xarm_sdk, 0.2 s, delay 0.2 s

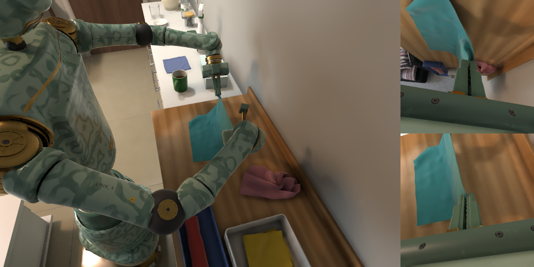R 592 -56 134, 11 66 -74, 99 -7 9, 2. L 589 182 131, -1 -71 -70, 99 -9 7, 2. Base. Camera 371 -551 767, 12 63 -77, 98 -20 -1
right.set_servo_cartesian([591.8, -56.4, 134.2, 173.1, -41.8, 90.5])
right.set_gripper_position(15)
left.set_servo_cartesian([589.3, 182.2, 131.4, 174.0, 45.0, 80.7])
left.set_gripper_position(15)
base.move(0.0, 0.0, 0.0)

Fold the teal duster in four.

right.set_servo_cartesian([599.4, -60.2, 133.4, 168.2, -38.6, 96.8])
right.set_gripper_position(0)
left.set_servo_cartesian([597.6, 178.5, 130.4, 174.9, 44.9, 85.4])
left.set_gripper_position(0)
base.move(0.3, -0.2, 0.0)
